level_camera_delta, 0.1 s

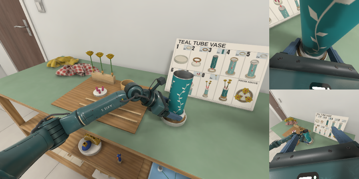R 378 -39 137, -26 29 92, 96 -5 29, 110. L 172 373 390, 85 53 9, 10 1 -99, 87. Base. Head 14 34. Camera 417, 0 56 83, 100 0 0

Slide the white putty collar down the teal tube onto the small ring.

R500500500 L499502500500500500515 B500500500
